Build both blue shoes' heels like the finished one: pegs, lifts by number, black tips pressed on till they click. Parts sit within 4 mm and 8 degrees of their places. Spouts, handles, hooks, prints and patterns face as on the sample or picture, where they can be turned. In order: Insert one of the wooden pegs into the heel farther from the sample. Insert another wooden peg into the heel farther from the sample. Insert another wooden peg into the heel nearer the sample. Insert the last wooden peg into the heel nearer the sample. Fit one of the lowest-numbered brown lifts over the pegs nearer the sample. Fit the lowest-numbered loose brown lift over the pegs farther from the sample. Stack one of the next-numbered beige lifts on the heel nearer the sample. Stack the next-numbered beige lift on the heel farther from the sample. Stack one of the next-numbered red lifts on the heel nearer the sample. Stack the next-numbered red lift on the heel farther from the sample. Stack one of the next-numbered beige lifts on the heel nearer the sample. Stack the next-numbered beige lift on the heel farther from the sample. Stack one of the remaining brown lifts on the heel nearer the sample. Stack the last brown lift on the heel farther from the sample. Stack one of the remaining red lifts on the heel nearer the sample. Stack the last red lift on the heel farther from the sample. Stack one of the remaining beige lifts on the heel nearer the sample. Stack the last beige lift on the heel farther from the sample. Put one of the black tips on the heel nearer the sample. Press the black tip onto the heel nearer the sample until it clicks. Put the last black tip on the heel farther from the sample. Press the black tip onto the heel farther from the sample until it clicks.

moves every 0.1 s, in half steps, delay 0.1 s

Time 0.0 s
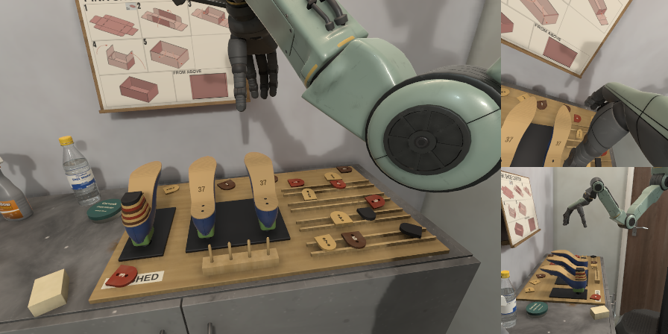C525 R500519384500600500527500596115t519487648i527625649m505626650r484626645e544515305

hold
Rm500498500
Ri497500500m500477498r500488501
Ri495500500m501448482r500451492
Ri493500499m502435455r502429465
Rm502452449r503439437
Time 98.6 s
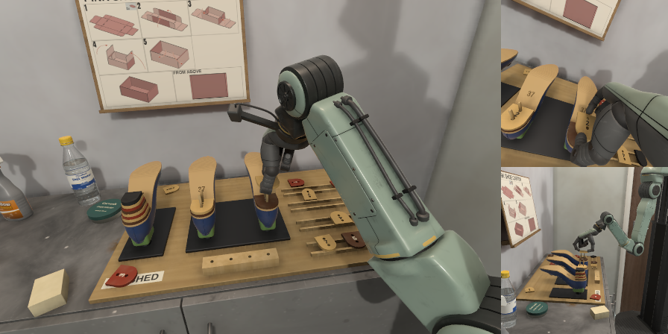C525 R506564369479598502509500600029t522524630i522588631m508554576r486552567e560565285

R498510499
R501510498
R501510498
R500510500
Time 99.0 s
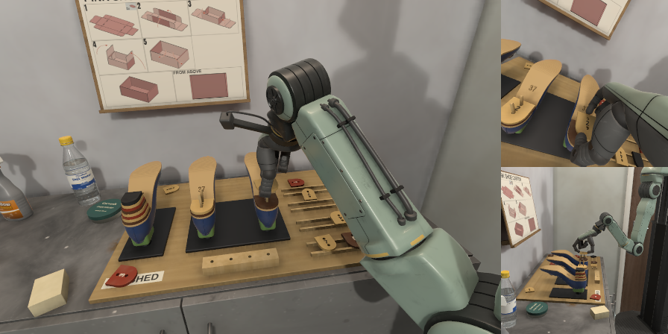C525 R506567369484599501507500600029t522524630i522588631m508554576r486552567e559565286

R500512500500502500500
R500512500
R500510500
R500510500
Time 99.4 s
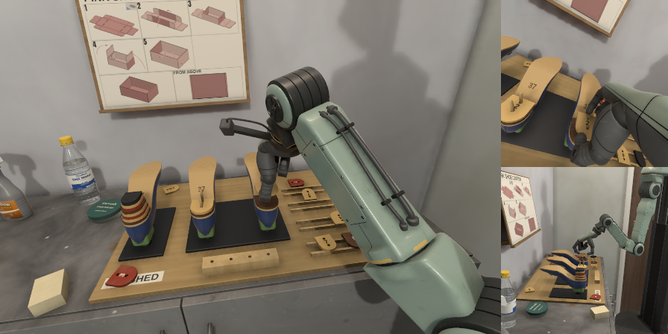C525 R506569369485599501508500600029t522524630i522588631m508554576r486552567e560565285

R500512500
R498512499
R499510497500502500500
R501510498
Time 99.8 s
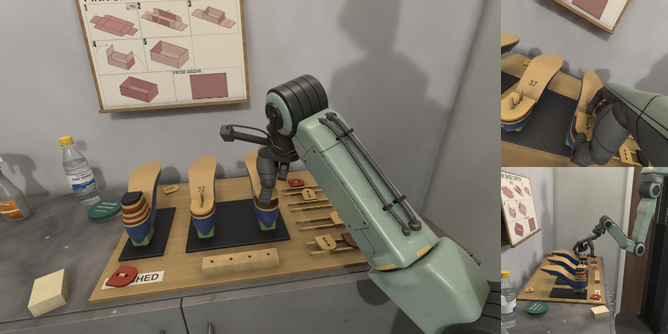C525 R505572369484599501508500600029t522524630i522588631m508554576r486552567e561565283

R500510500
R500512500
R501512498
R500508500
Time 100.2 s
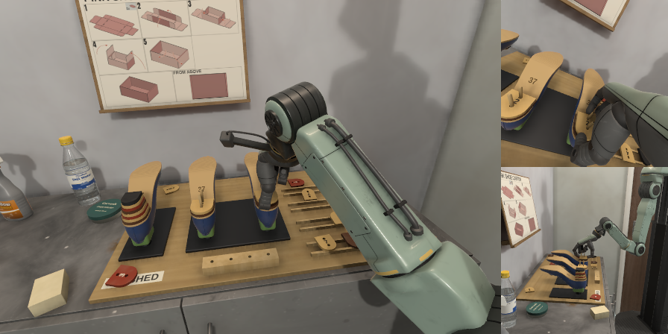C525 R505574369485599502509500600028t522524630i522588631m508554576r486552567e561565282

hold
hold
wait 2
R500498500t501507498i501492497
R500494500t500502499i500498499
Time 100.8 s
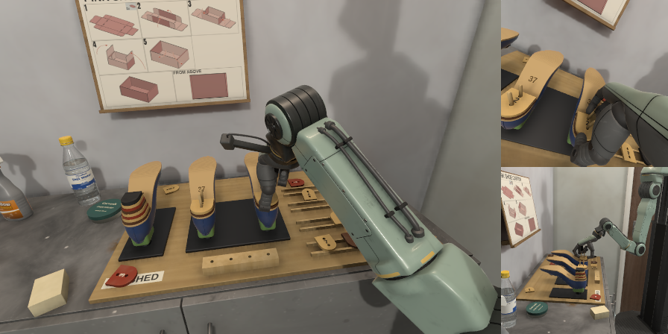C525 R505575369485599502509500600028t522524630i522588631m508554576r486552567e562565282

R500486500t500499500i500501500
R498478499
R489460495500494500500t499498500i500501500
R474446490499486497500t499497503i499503503m500499504r500499503
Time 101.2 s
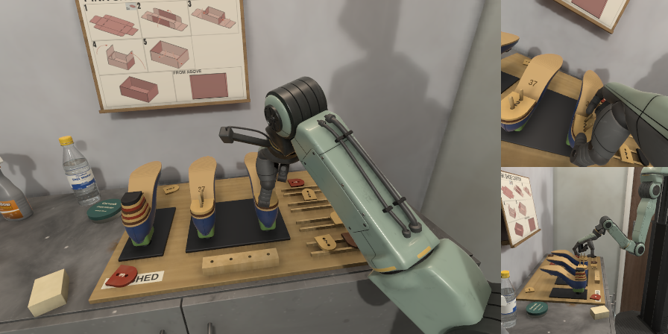C525 R505571369484599502508500600030t522523629i522589631m508554576r486552567e561565283

R446448479501474494500t495494508i498504507m500500507r500497507
R419462471500460491500t496494511i498507511m500500507r500497509
R399476462501452489500t498496508i498505508m499500507r500498508
R388488457502448490500t500499503m499499506r500499506
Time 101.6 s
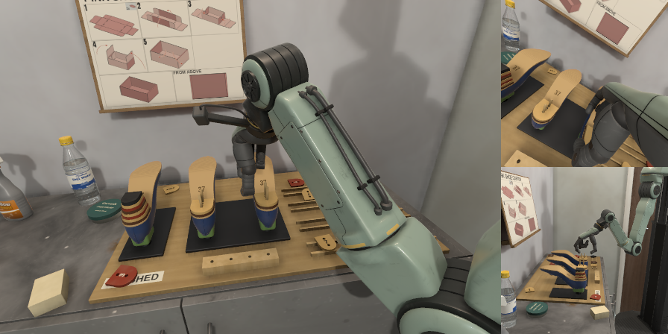C525 R494562365488599499489499599038t518517637i520594638m508554582r486549573e553563289

R386494456502446490500t501500501m500499505
R386494456502446492500m500499503r500500502
R384494455503446493500t501499500
R385496454505448494500m500500501
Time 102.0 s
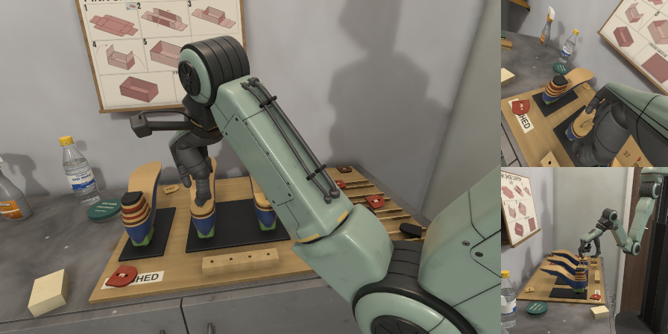C525 R469560355498600499451500587040t519516641i519597642m508553589r486548579e541559293

R387496454507448494500
R388500455506448496500
R401516461506452496500
R418534467507456499500
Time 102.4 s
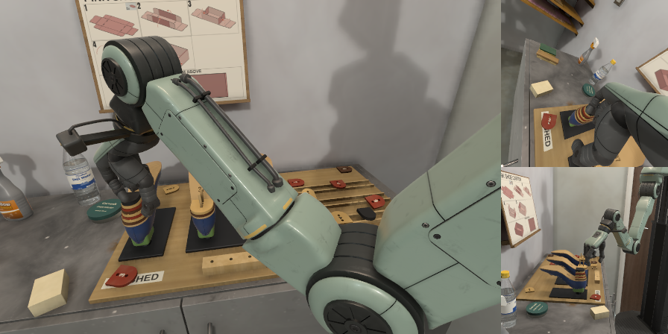C525 R442559344504600505418501557040t520516640i519597642m508553589r486548580e528554295

R441562475507456499500
R464586483507458499500
R484596492506466501500
R496596498504476502500
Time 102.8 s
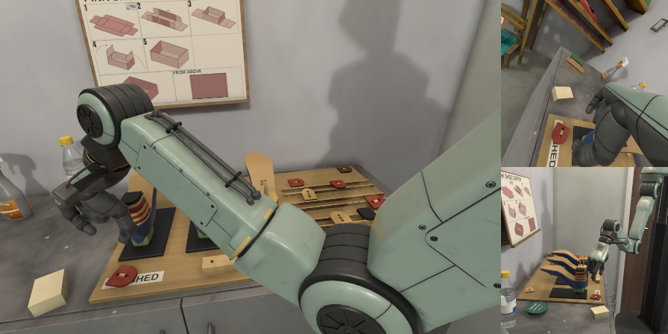C525 R430574339505599512404501528040t520516640i519597642m508553589r486548580e526553294

R504586502501486503500
R504568502501496503500
R502548501
R502530501
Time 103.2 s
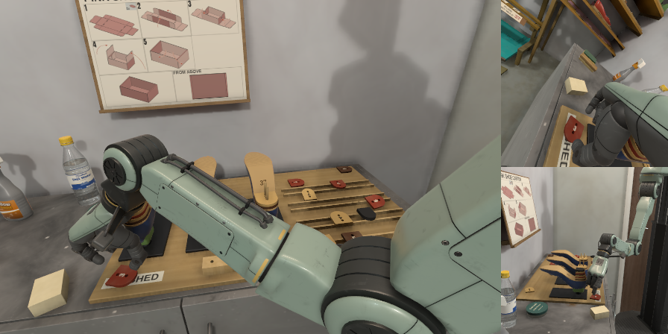C525 R430591339503599513402501519040t520516640i519597642m508553589r486548580e531556292

R502514501
hold
hold
hold
hold
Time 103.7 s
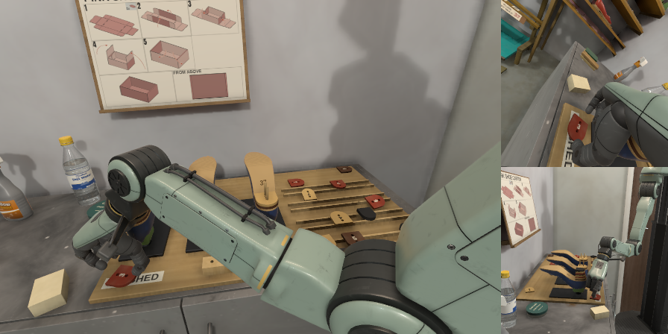C525 R430593339503599513402500519040t520516640i519597642m508553589r486548580e532557291

R502524501t501504494i501496494
R502546501500502500500t502505492i502495492
R502540501t502505492i502495492
R500518500502500501500t501504493i501496493
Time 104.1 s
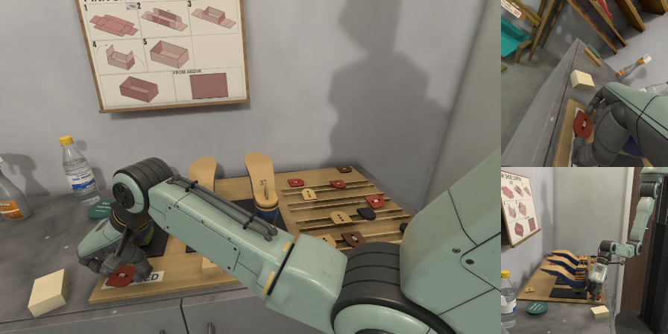C525 R430598339503599513402500520035t521519636i520593637m508553589r486548580e533557291

R503512499t501504496i501495497
Ri501495498
Rt501503499i501495500
Rt499499502i500498500
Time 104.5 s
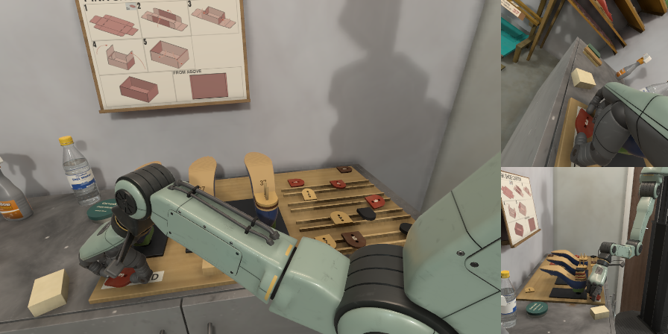C525 R430601340502599514402499520028t522524629i522589630m508553589r486548580e534558290

Rt499501502i500497499m500500498r500500498
Rm500500496r500500497
R500500500t500503499i500496499r500500496
R500476500m500500496
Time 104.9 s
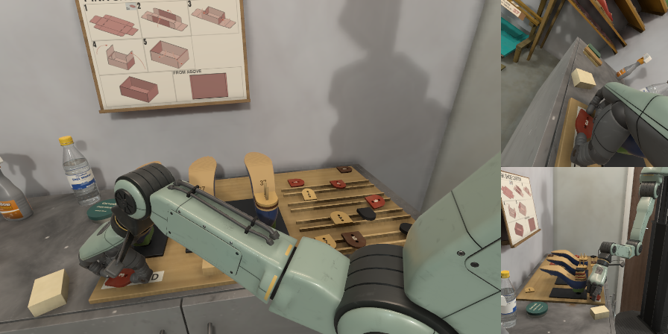C525 R430600339502599514402500520027t521524630i522588630m508553587r486548577e534557290

R500446500r500501497
R500412500t501505497i501495499m500500498
R501392498t501506498i501494499m500500498r500501498
R500386500
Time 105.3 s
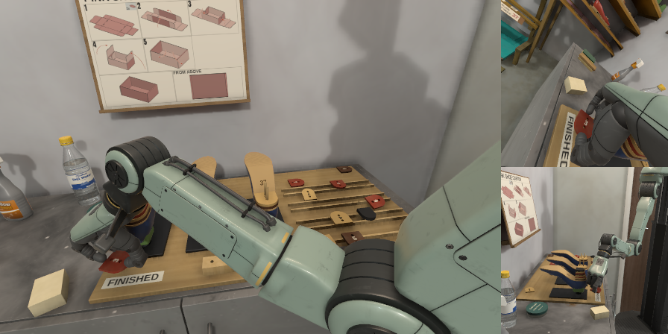C525 R430589339502599514402499520027t522524630i522588630m508553584r486549574e532557291

R499392502498502499500t500506498i501492498m500500497r500501498
R501408503498514499500
R506428505499528497500t500508497i501491497m500500497r500501497
R524452515501540498500
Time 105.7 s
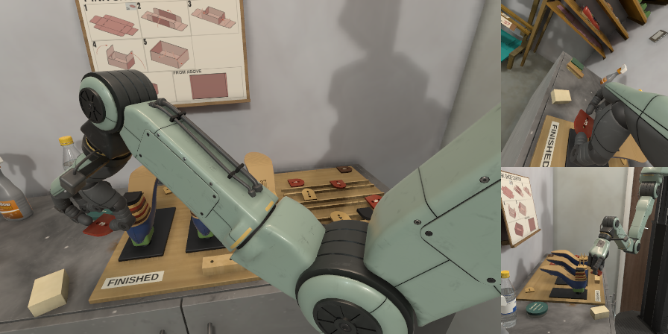C525 R430567340503599514403499524027t522524629i522588631m508553581r486550572e525552295

R543474526500550500500t500509497i501490497m500501497r500501497
R559490538500560500500
R569496547501568498500
R572500549501570498500
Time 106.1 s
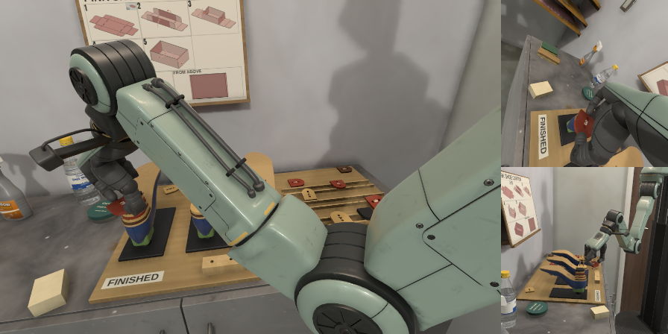C525 R441559346508599511423499563027t522524629i522588631m508554577r486551569e525552294

R574498550501572498500m500500499r500500499
R574498550501572498500
R570498548501568498500
R564500543501560498500
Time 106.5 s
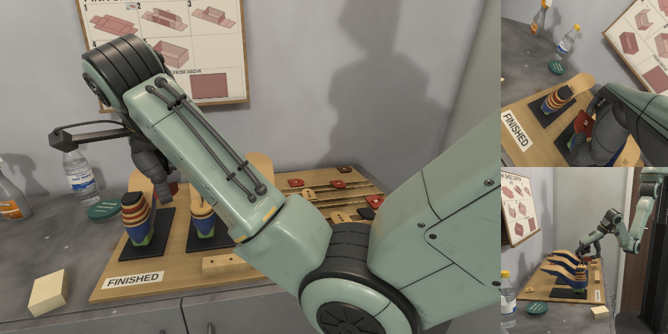C525 R457559357512599505466500594027t522524629i522588631m508554577r486551568e526553294

R553502538501552498500
R542512528501538498500
R530522520501524498500
R516526512501512498500
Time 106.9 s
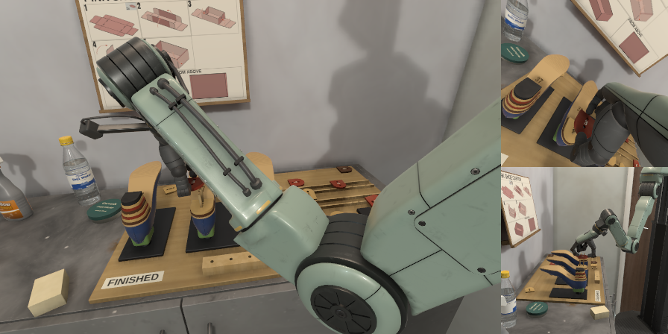C525 R467560363513599500498500600027t522524629i522588631m508554576r486551568e526552297

R507524503
hold
R500502500
hold
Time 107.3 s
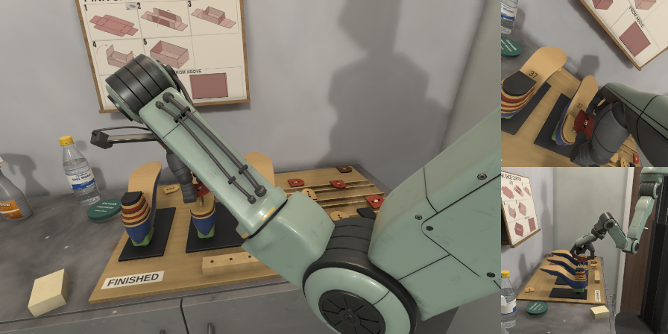C525 R470565365514599500504500600027t522524629i522588631m508554576r486551568e528553297

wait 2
R500500500501498503500
R500500500502492510500
R503500499502488514500
R504502500502488514500
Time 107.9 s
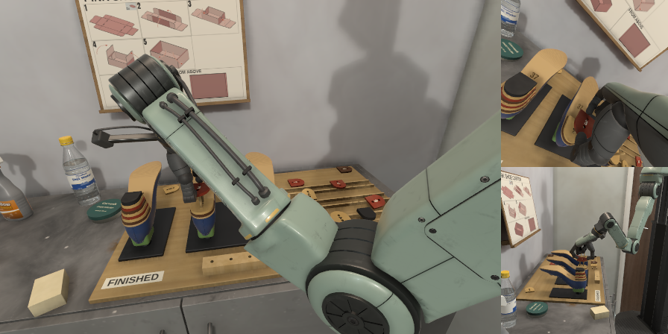C525 R469565365510599501501499600027t522524629i522588631m508554576r486551568e529554296

R502504501503492512500
R500508500
R500510500i502489496m500500499
R500512500500498500500
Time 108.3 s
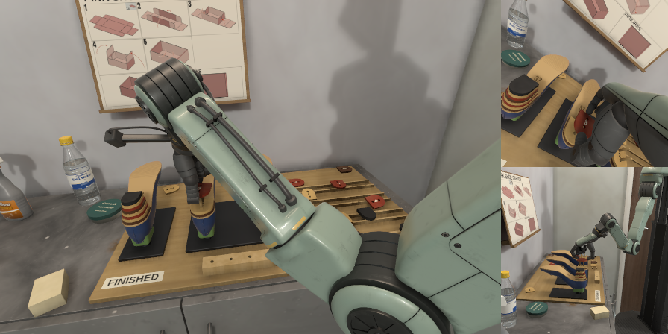C525 R470565365502600503495497600027t522524629i522588631m508554576r486551568e534557294

R500512500500494500500
R500512500500492500500
R500510500500492500500
R500510500500494500500
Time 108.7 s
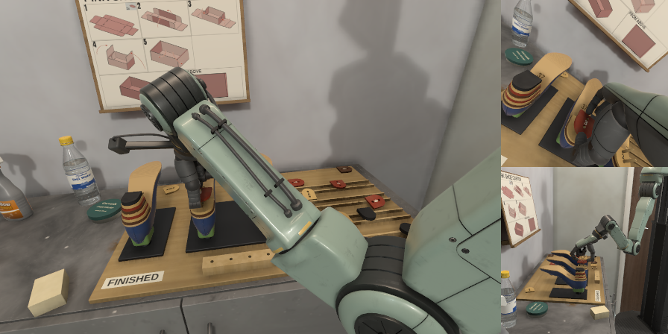C525 R470568365502600503491497600027t522524629i522588631m508554576r486551568e536558293

R500512500500494500500
R500512500500492500500
R502512501500492500500
R500510500500492500500
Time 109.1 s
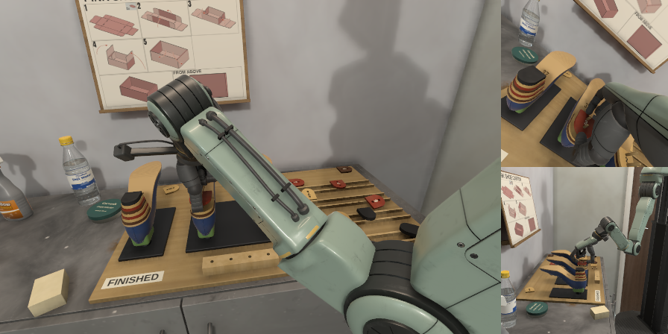C525 R469570365502600503487497599027t522524629i522588631m508554576r486551568e538559292

R500510500500492500500
R501510503500494500500
R500506500500496500500
R500502500
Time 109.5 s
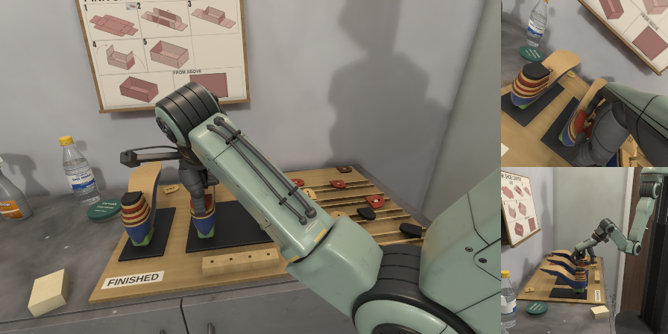C525 R470573365502600504481497598027t522524629i522588631m508554576r486551568e540559292

hold
hold
Rt500507498i501491497
R500496500t500503499i500497499
R500488500t500499500i500501500
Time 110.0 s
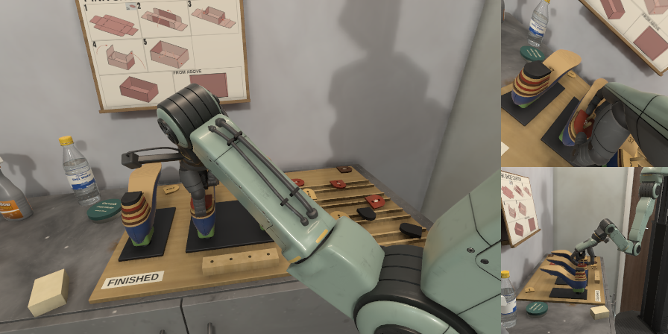C525 R470573365502600504479497598027t522524629i522588631m508554576r486551568e540560292

R501476503
R508458510500494500500t500498500
R523444522499486502500t500498500i500502500m500500501r500499501
R546450543497472501500t498495505i498505505m500499507r500498506
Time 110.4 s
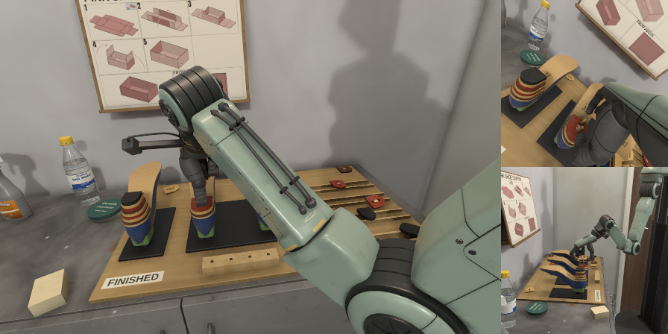C525 R471566366501600504476497597029t522523629i522589631m508554576r486551568e539559293

R566466563498462499500t497493511i498506510r500497508
R577482573498458499500t496495510i498504509m500500507r500498508
R577492573499458502500i499504506m500500507r500499506
R576496575499458502500t498501501m500500506
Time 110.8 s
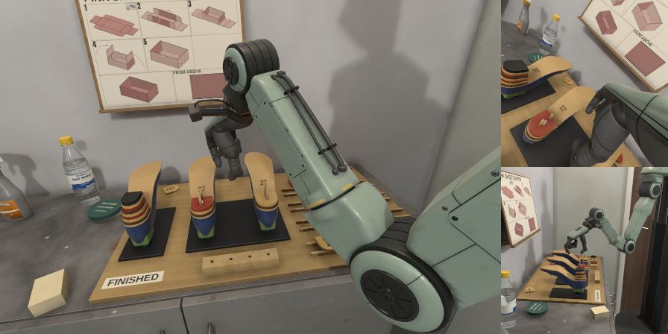C525 R485559380501600502449498586039t519516639i520595640m508553583r486548576e544558302

R579498576500456500500t499500500m500499505r500500502
R582498580500456500500t502499500
R587498584498452499500t502498501m500500501r500500501
R590498586498450499500
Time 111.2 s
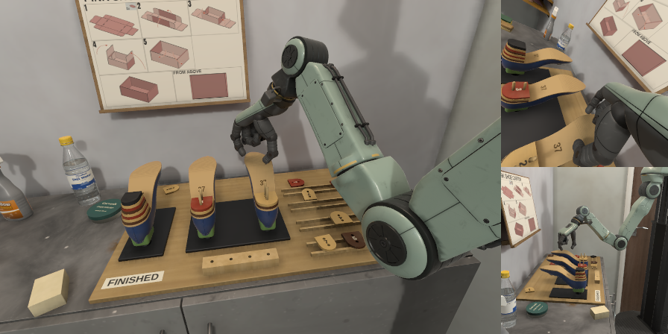C525 R503559397500600502423498564039t519516640i520597642m508552589r486548579e553555315

R587496584500452500500
R582498580500454500500
R574504569498460499500
R565514561501464498500
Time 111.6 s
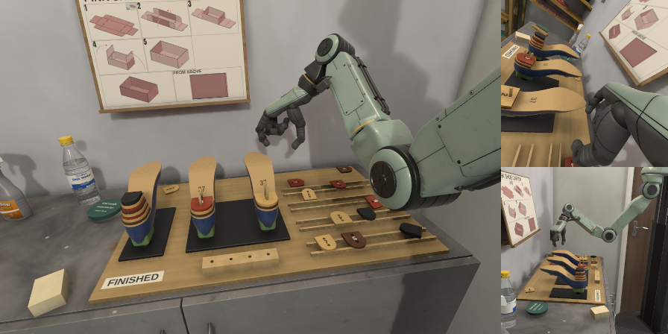C525 R522559416499600500405499532041t520515641i520597642m508552589r486548580e562544334

R555524552501466498500
R541542541501468498500
R529556529501470498500
R519568520501472498500
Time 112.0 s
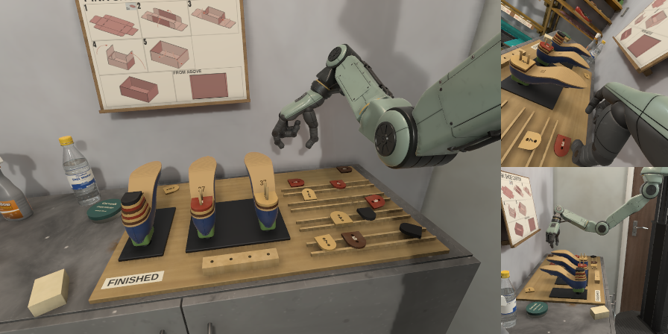C525 R533566426500600500400500506041t520515641i520597642m508552589r486548580e567533346

R511582509501474498500
R504588502500478500500
R500580500500486500500
R500568500
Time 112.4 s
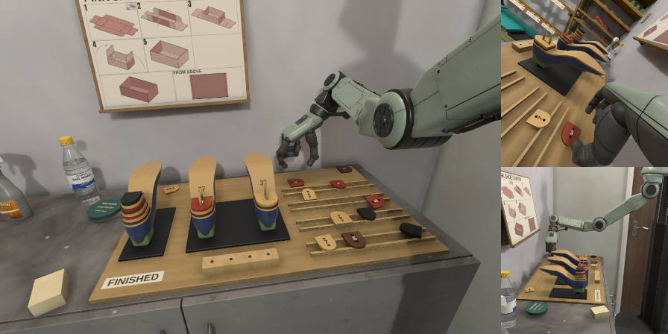C525 R535582428500600499401500489041t520515641i520597642m508552589r486548580e568527352

R500548500503500499500
R501528498
R501512498
R500504500
